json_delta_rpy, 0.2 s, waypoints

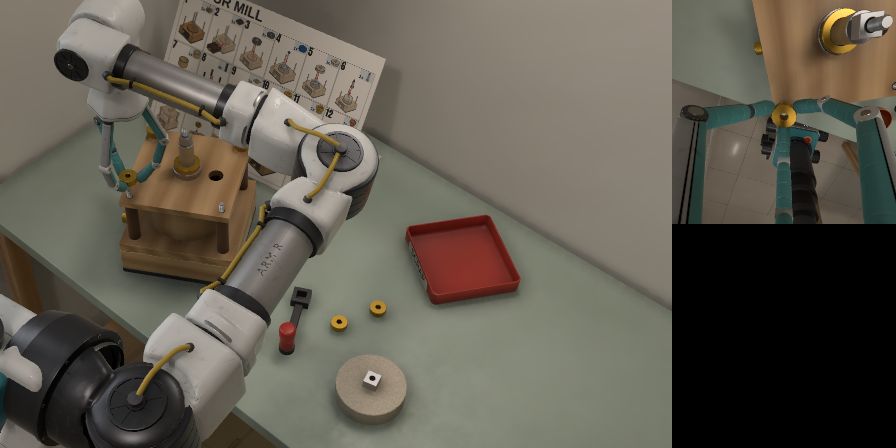R 465 161 211, 0 0 -100, -30 -95 0, 22, tips 0 -18 198, 16 9 198, -14 8 199. Camera -316 -581 1272, 61 29 -74, 50 -86 7

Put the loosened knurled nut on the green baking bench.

{"arm": {"position": {"x": 5.6, "y": -13.7, "z": 59.1}, "rotation": {"roll": 0.0, "pitch": 0.1, "yaw": -18.0}, "grip": 0.04, "thumb": {"thumb_x": 0.0, "thumb_y": 9.0, "thumb_z": -3.0}, "index": {"index_x": -13.0, "index_y": -8.0, "index_z": -5.0}, "middle": {"middle_x": 13.0, "middle_y": -6.0, "middle_z": -5.0}}}
